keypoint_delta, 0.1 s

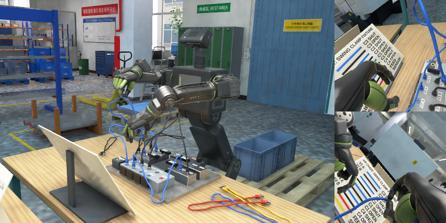R -193 244 1283, -33 85 -41, -29 -50 -82, 0, tips 17 34 107, 20 49 108, 7 45 63, -10 43 56, -22 42 51. L -108 386 1167, -2 97 26, 100 0 7, 35, tips 15 -22 124, 24 -72 125, 7 -72 125, -10 -40 66, -21 -39 59. Base. Camera 612, 1 23 97, 100 -3 0

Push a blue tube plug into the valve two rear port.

R502500496498501503497501503t501507496i501492495m500500500r500500500l500500500 L500500500504500501495500500t500500500i500499500m500500500r500500500l500500500 B500500500
